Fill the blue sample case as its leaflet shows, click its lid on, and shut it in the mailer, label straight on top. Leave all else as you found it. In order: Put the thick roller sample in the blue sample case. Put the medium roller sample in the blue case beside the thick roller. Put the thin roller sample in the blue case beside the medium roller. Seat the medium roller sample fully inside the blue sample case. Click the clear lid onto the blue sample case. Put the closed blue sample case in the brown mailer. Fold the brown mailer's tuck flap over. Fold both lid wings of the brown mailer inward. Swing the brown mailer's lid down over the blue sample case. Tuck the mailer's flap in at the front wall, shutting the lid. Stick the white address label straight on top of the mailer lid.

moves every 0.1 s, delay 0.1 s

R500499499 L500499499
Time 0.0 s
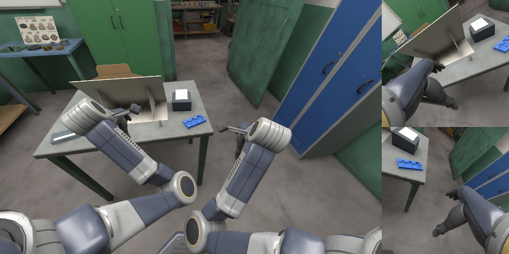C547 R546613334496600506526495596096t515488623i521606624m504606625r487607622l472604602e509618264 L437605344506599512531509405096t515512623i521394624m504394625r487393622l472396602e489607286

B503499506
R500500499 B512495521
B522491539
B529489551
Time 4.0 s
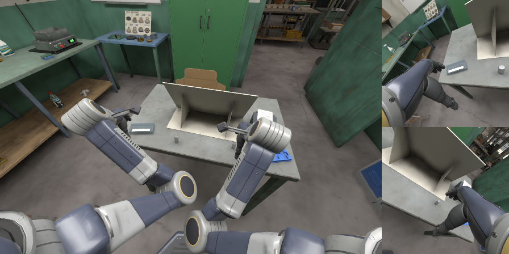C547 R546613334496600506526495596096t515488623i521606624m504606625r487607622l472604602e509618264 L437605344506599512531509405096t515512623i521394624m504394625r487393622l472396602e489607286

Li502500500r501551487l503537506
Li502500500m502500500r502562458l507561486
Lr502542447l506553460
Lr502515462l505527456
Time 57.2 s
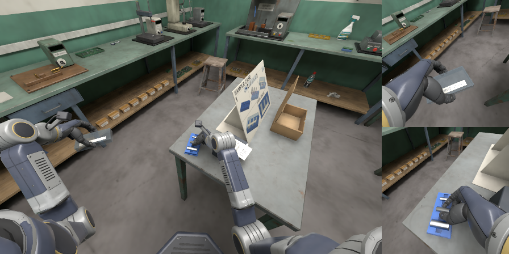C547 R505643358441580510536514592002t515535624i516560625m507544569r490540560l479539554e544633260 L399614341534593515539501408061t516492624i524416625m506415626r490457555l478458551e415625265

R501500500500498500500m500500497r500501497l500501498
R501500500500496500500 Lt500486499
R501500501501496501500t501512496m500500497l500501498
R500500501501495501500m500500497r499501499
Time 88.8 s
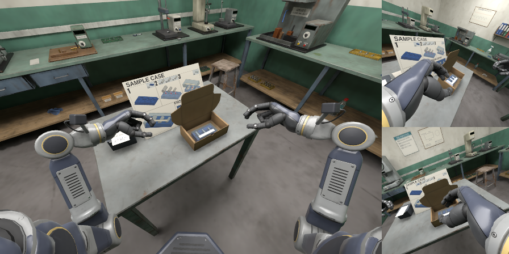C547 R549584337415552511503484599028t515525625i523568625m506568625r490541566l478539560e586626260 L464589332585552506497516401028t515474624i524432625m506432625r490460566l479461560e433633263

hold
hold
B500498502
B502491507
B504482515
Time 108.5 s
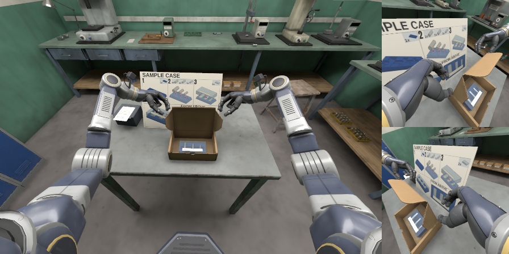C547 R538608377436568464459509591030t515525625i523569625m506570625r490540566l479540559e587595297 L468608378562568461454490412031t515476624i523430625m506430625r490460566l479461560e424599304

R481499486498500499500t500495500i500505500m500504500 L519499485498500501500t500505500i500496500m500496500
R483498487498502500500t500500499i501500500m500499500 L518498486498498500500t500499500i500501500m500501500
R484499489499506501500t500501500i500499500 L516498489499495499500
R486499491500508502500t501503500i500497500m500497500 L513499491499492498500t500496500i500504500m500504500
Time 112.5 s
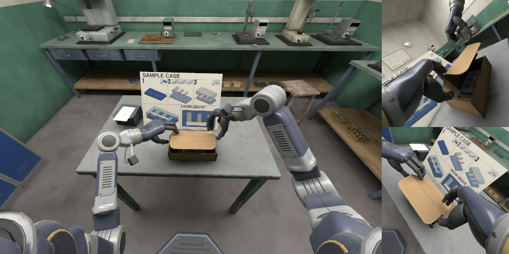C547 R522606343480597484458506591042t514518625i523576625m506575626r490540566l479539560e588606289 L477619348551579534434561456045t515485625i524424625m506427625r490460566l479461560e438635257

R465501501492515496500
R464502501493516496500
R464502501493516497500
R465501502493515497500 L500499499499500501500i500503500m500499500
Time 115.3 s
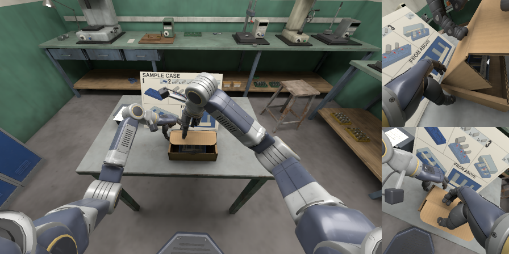C547 R493607344480594472503530595043t514518625i523576625m506576626r490540566l479539560e564593307 L479637367524597497422518440071t515496624i524411625m506410625r490460566l479461560e430621286

R500502496509500500500 L499498494
R500503495514500499500m500499499
R500504494516500499500e510507494
R500505495517500499500
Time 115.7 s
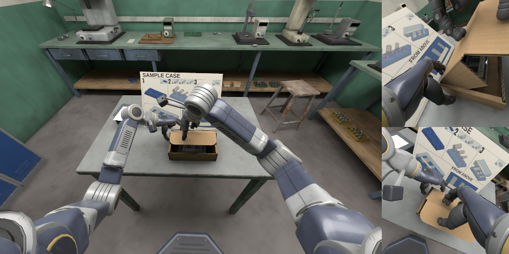C547 R493608343480597487503514599043t514518625i523576625m506575625r490540566l479539560e566596305 L479637366524597497422518440071t515496624i524411625m506410625r490460566l479461560e430621285

R500506497517500499500
R500509498517500500500
R501512500517500500500t501501499m500501500
R501514502516500500500
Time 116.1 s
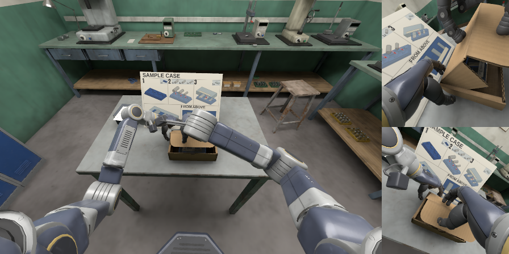C547 R493612344481598512503489599043t514517625i523576625m506575625r490540566l479539560e570600302 L479637366524597497422518440071t515496624i524411625m506410625r490460566l479461560e430621285

R501514502516500500500e512513486
R501513501517500500500e513513485
R501511500517500501500t500503500e512514484
R500509499515500501500e510512486
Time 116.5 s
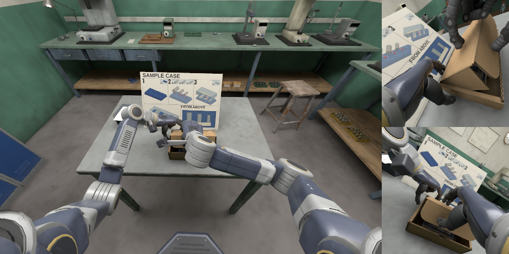C547 R493617345481592535502465594044t516516624i523576625m506575625r490540566l479539560e575606296 L479637366524597497422518440071t515496624i524410625m506410625r490460566l479461560e430621285

R500508499512499500500t500504500
R501505500508500500500 Li500501500
hold
Rt499503500
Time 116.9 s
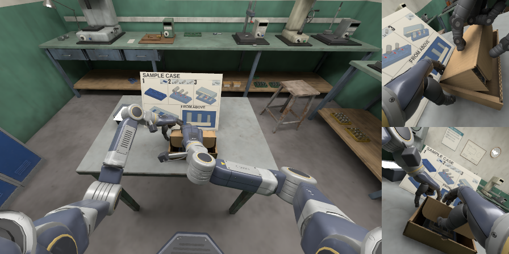C547 R492619345480585548502451587043t516518624i523576625m506575625r490540566l479539560e578610291 L479637367524597497422518440071t515496624i524410625m506410625r490460566l479461560e430621285

Rt499503501
R501502502t498503501
R501506500505501500500
R501511498510501501500r500501500 Li500502500
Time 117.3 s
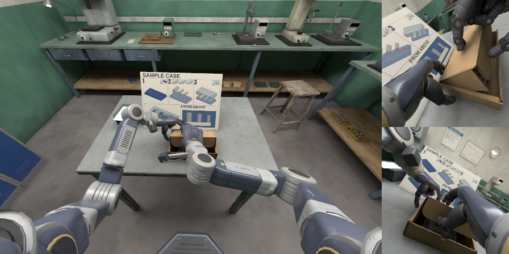C547 R492619345479585549502450587042t515519625i523576625m506575625r490540566l479539560e578610291 L479637367524597497422518440071t515496624i523410625m506410625r490460566l479461560e430621285

R501514496508500501500
R501514495
R501511496494501499500 Li501503501
R501507498486502498500e493498507
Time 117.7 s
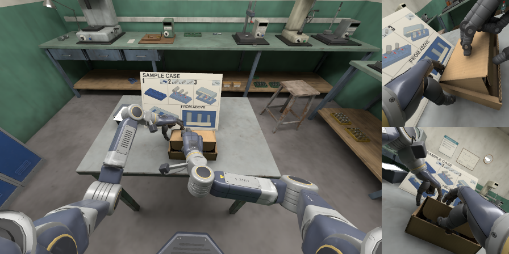C547 R492624342479580556502444583042t515519625i523576625m506576625r490541566l479539560e580614286 L479637367524597497422518440071t515496624i523410625m506410625r490460566l479461560e430621285

R501504498482502498500t500502499e491495511
R501505497480501499500t500502499m500498501e491495511
R500508496479500499500m499496500e491495509
R500506496480500500500t500498500m499496500e492495509
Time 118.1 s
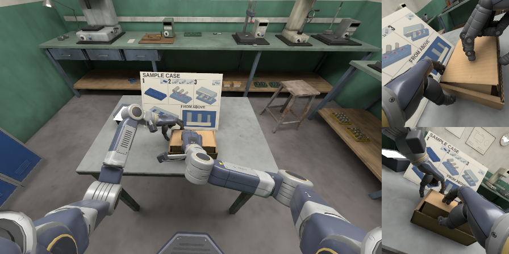C547 R492626340481593533503467594042t515520624i523576625m507578626r490541566l479539560e576612290 L479637366524597497422518440071t515496624i524411626m506410625r490460566l479461560e430621285

R500505497481500500500m500495500e492494509
R500506499481500500500m500495500e492494509
R501505500483500500500e493494508
R501504499487500500500m500497499e495495506 Li501501499
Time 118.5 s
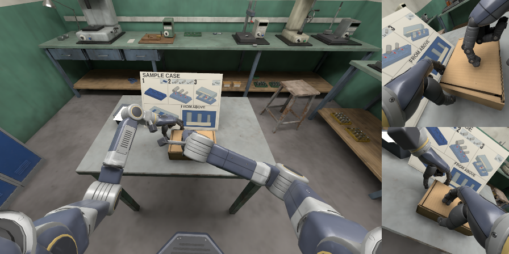C547 R492629339481598505503495600042t514519624i523576625m506575626r490541566l479539560e573610293 L479637366524597497422518440070t515496624i524411626m506410625r490460566l479461560e430621285

R500502499493501500500
hold
hold
R501489499500499501500m500500501 L499487501i500500501
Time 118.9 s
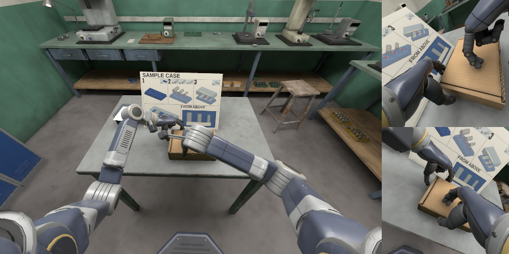C547 R492629338481598496504504600041t514519624i523576625m506573624r490541566l479539560e571609295 L479637366524597497422517440070t515496624i524412625m506410625r490460566l479461560e430621285

R502478500501498501500t501504500i500496500m500496501 L497476503t500494500i500502500m500504500
R507476505505493501500t501505500 L493469505502499499500t500487500i499501500m500512500
R513481511509487502500i500496500m500495500 L486470505503497499500t500487500i499500500m500512500
R518487514512481504500t500504500i500496500m500495500 L469477503508492497500t500488500m500512500
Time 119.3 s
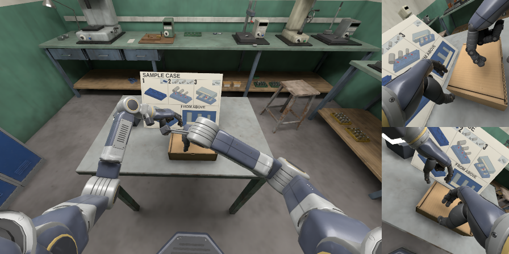C547 R494621340480598500496500600034t515522624i523573625m506570625r490541566l479539560e573607296 L477627368525597499423519439058t515488624i524413625m506418625r490460566l479461560e429618288

R521492516514478504500t500504500i500496500m500495500e538506474 L453486500514486495500t500490500i500499500m500512500
R522494516515478504500t500504500i500496500m500495500e537505471 L443492498517482494500t500491500
R521494516516478504500t500504500i500496500m500495500e533504470 L439495498518480494500t501493499i500507500m500503499r500500499l500500499
R521495517515478505500t500505500i500496500m500495500 L438496499518480493500t500501500i500503500m500502500r500499500l501500500
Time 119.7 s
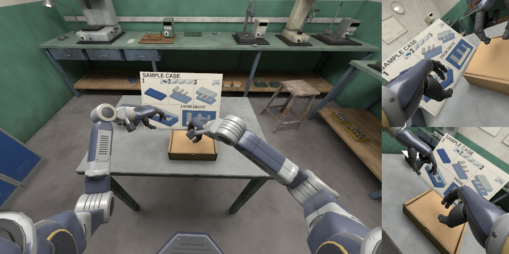C547 R503618348473595512465478591024t515526624i523568625m506564625r490541566l479539560e588608287 L456621370529592525440538430039t515476624i524412625m506431625r490460566l479461560e425624279

R522496518515478505500t500505500i500496500m500494500 L439496499518480493500t500499500i500510500l501500500
R522495518515478504500t500505500i500496500m500494500 L441497499518481494500i500512500r500500501l500500501
R522495517514479504500t500505500i500496500m500494500 L442497499517481495500i500512500
R521495517514480504500t500505500i500496500m500494500 L445497499516482494500i500506500m500501500
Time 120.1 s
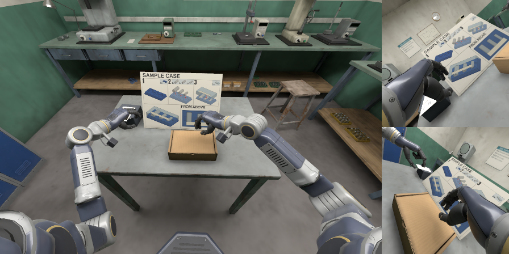C547 R511616356461590522440458568013t515532625i523563625m506557626r490541566l479539560e599607277 L429619371526578557466562430031t515474624i524425625m506432625r490460566l479461560e430631264

R519495516513481504500t500505500i500496500m500495500 L449497499516483494500t502480494i499507498m499510496r500500498l500500498
R514496512511484503500t500505500i500496500 L457498500513485496500t500500501i500503500m500500501r500500499l500500499
R510497508509488502500t499505500i500496500 L468498500510489497500t500495499i500505499m500502499
R506498504506493501500t499505500i500495500 L481498499506493498500t499510503i501501501m501495502r500500501l500500501
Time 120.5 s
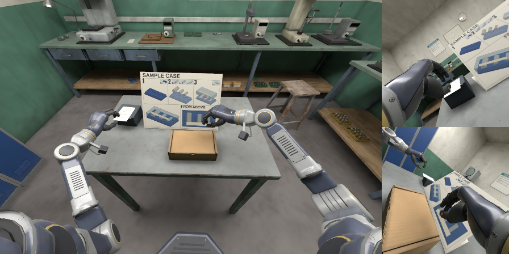C547 R518614363451583526429444542001t516538625i524558625m506551626r490541566l479539560e600607276 L408617372515562577487578439018t516466623i523432625m506436624r490460565l478461559e434634258

R503498501502497501500t500504500i500495500 L492499499503497499500m500497501
Ri500495500 L498499499
R500500499501499500500t500505498i500498499m500497498
Rt502519492i498493496m499491494r500500498l500500498 Lt500501500
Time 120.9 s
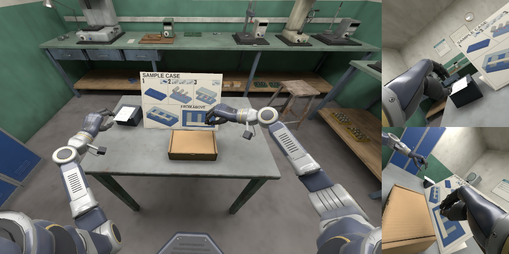C547 R520614364449582526427442537000t515541625i524553626m507552626r490541566l479539560e598608277 L404617372512559580491581442025t515473625i524433625m506433625r490460566l478461560e434634258

R500499499500500500500t503527487i497489494m498487492r500500497l501500497
R500499499t502517493i498494497m499492496r500500497
Rt500507498i499498500m499496499r500500497l501501497
Rt499501499i500501500m497499500r500500497
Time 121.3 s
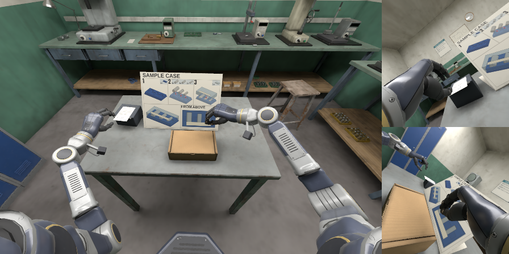C547 R520614364449582527427442537000t516545624i523552624m508550624r490541563l479539557e598608277 L404617372512559580491581442026t515473625i524433625m506433626r490460566l478461560e434634258

Rt500501499m498499500r500500497l500500498
Rr500501498l500500498 L500500500
Ri500499500l500501499 L501507504
L502516509
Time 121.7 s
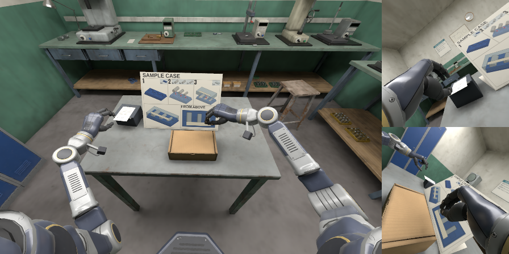C547 R520614364449582527427442537000t516543624i523554625m505550625r490541560l479540554e598608277 L404617372512559580491581442026t515473625i524433625m506433626r490460566l478461560e434634258

Rt500503499 L502521513
Rr500500501 L502522514
Ri500498500l500500501 L502518516e494498506
L503511518
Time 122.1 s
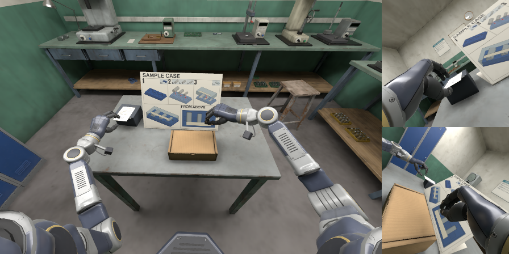C547 R520614364449582527427442537000t516543624i524553625m505550625r490541560l479541554e598608277 L405627378512559580491581442026t515473625i524433625m506433626r490460566l478461560e434633259

L503505518
Rm501499499 L504502517
Rt500504499m501498499 L502500511
hold
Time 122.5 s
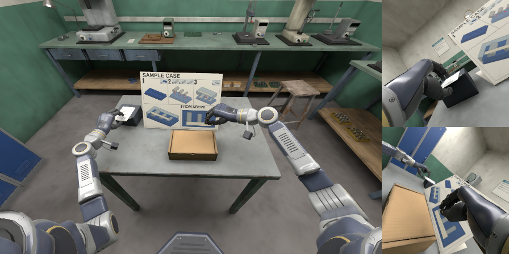C547 R520614364449582527427442537000t516543624i524553625m506550625r490541561l478541555e598608277 L406629386512559580491581442026t515473625i524433625m506433626r490460566l478461560e431632264

hold
Ri499499499 Lt500496500i500503500m500504500
Lt500494500i500505500m500505500
Li500505500m500506500
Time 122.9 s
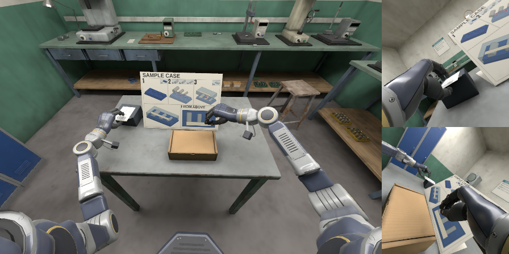C547 R520614364449582527427442537000t516543624i524553625m506550625r490541561l478541555e598608277 L406629387512559580491581442025t515473625i524433625m506433626r490460566l478461560e431631265

Rt500503499m499499499 Lt500495500i500505500m500506500
Lt500495500i500505500m500506500
Lt500495500i500505500m500506500
Lt500495500i500506500m500506500
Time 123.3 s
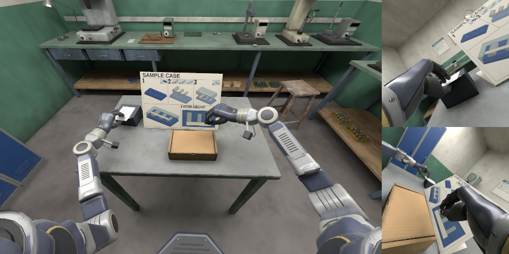C547 R520614364449582527427442537000t516543624i523553625m506550625r490541561l478541555e598608277 L406629387512559580491581442009t515465625i524441626m506442626r490460566l478461560e431631264

Rt500504499m501498499 Lt500495500i500506500m500506500
Lt500495500i500506500m500503500
Lt500497499i499502499m500503498
Lt501493497i498503498m500505497r500500499l501500499
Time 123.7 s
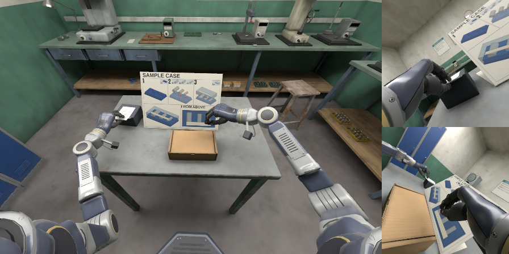C547 R520614364449582527427442537000t516544624i523553625m507550625r490541561l478541555e598608277 L406629387512559580491581442001t515462625i525446626m506446627r490460566l478461560e431631265

Rt500503499m499498500 Lt501488495i498506497m499508496r500500497l501500497
L500499499t501486495i498507497m499509496
L500495499t501488496r500500497l501500497
Rm500499499 L500489500r500500497l501500497
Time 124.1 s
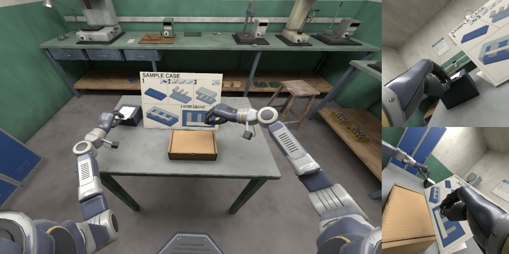C547 R520614364449582527427442537000t516544624i523553625m506550626r490541561l478541555e598608277 L406628387512559580491581442000t515459624i523446625m506446626r490460563l479461557e431631265

Rm500499499 L500483500r500500497
L500479499r500500497l500500498
L500476498r500500497l500500498
L500473498
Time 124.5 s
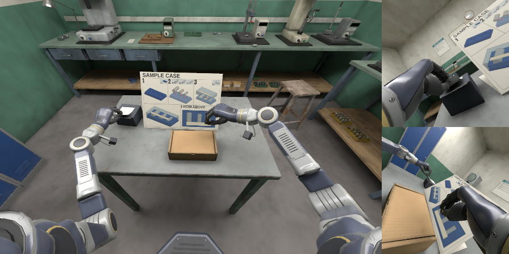C547 R520614364449582527427442537000t516544624i523553625m506550625r490541561l478541555e598608277 L406621387512559580491581442000t515458624i523447625m506448625r491460560l479461554e430631265

L500469497
L500466495r499499498l500499499
L500467494
L499471493
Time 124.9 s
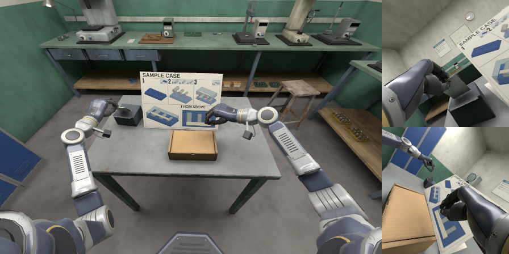C547 R520614364449582527427442537000t516544624i523553625m506550625r490541561l478541555e598608277 L406608386512559580491581442000t515458624i523447625m506448625r490460558l479460552e427630267

Rt499503499m500498499 L499483495t501490496r500498499l500499499
L500494498
hold
hold
